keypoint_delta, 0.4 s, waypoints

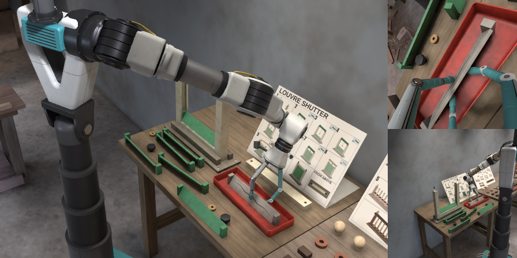R 212 1170 1294, -46 84 -27, 70 54 47, 44, tips 0 -1 199, 37 21 199, -36 22 199. Base. Camera 1206, 0 56 83, 100 0 0

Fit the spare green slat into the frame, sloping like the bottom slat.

R504454518517511500501501512t500482501i491495500m510494500 B500500500
